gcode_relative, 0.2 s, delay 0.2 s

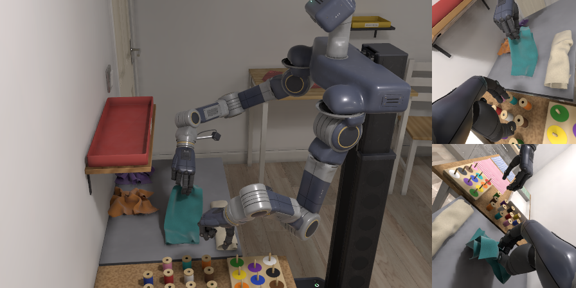R 495 9 139, 15 7 -99, -1 100 7, 0, tips 17 43 122, 23 59 125, 7 55 124, -10 43 56, -22 42 51. L 416 283 142, 7 -7 -100, -70 70 -10, 44, tips 15 -17 124, 24 -77 125, 7 -77 125, -10 -40 66, -21 -39 59. Base. Camera 508 1289 942, -8 -89 -44, -100 9 0

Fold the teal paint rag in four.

T1 G91 G1 X-1.0 Y4.6 Z16.1 A-0.1 B-0.5 C-0.5 S0.0
T2 G91 G1 X0.0 Y0.0 Z0.0 A0.0 B0.0 C0.0 S44.6
